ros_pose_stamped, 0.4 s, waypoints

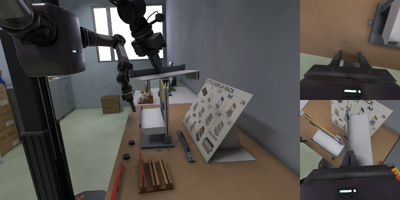R 502 -223 363, 38 30 -87, 63 -77 2, 3. L 362 222 75, 26 3 -97, 11 -99 0, 50. Base. Camera 453 -821 416, 2 96 -26, 100 -3 -5
right_pose: {position: {x: 0.5020, y: -0.2226, z: 0.3632}, orientation: {x: -0.911, y: -0.328, z: -0.238, w: 0.077}}
right_gripper: {position: 0.0031}
left_pose: {position: {x: 0.3617, y: 0.2215, z: 0.0752}, orientation: {x: -0.990, y: -0.053, z: -0.129, w: 0.008}}
left_gripper: {position: 0.0503}
base: {forward: 0.0000, left: 0.0000, turn_left: 0.000}

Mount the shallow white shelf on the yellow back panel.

right_pose: {position: {x: 0.4407, y: -0.1306, z: 0.3748}, orientation: {x: -0.819, y: -0.516, z: -0.216, w: 0.128}}
right_gripper: {position: 0.0000}
left_pose: {position: {x: 0.3624, y: 0.2210, z: 0.0629}, orientation: {x: -0.990, y: -0.049, z: -0.131, w: 0.006}}
base: {forward: -0.0001, left: -0.0003, turn_left: 0.000}
